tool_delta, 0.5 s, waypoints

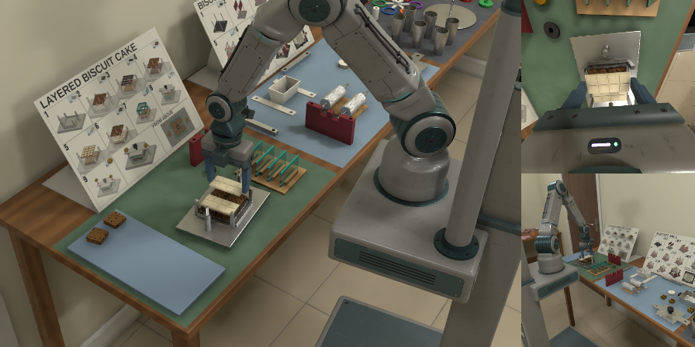R -65 1096 1278, 0 100 0, 90 0 -44, 81. Base. Camera 1982, 1 64 77, 100 -1 0

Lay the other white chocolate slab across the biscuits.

R499500523500500500495 B500500500
